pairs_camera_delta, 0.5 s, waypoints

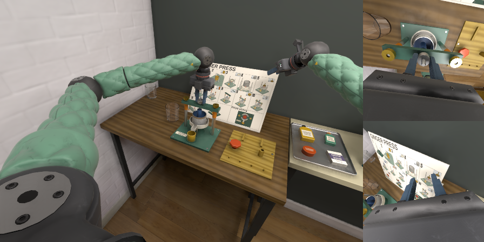R 465 -245 837, -18 4 98, 97 -15 19, 39. L 97 -106 847, 0 81 58, 82 33 -46, 29. Base. Head 41 35. Camera 609, 0 -81 -58

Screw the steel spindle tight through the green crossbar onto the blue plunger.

R: position x=+0 y=+0 z=+0 | L: position x=+1 y=+0 z=+0 rotation rx=+0.1 ry=+51.9 rz=+37.2 grip=-6
